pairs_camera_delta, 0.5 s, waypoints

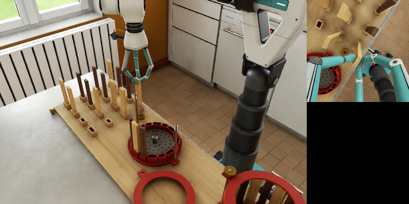R -57 -81 1032, 2 78 63, 77 -41 49, 4, tips 0 -11 199, 4 6 197, -4 6 197. Base. Camera 1635, -2 -78 -62

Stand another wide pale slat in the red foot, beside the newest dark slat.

position x=+18 y=-1 z=-82 rotation rx=-0.4 ry=-7.7 rz=-6.2 grip=+32 thumb thumb_x=+0 thumb_y=+28 thumb_z=-12 index index_x=-24 index_y=-24 index_z=-16 middle middle_x=+26 middle_y=-24 middle_z=-16 | base forward=+0 left=+1 turn_left=+0.0
